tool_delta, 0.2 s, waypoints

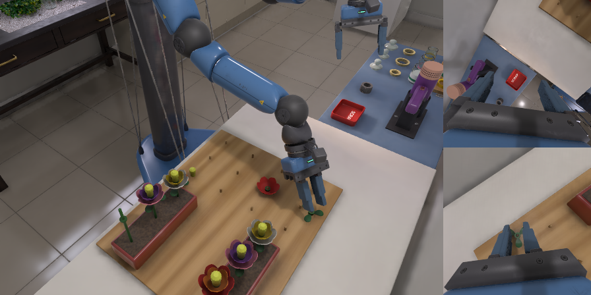R 220 651 466, 28 79 -55, -89 0 -46, 26. L 375 458 824, 18 95 -25, -96 23 19, 94. Base. Camera 711, 0 71 71, 100 0 0

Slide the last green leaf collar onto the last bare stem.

R498496506501500499500 L500500500 B500500500
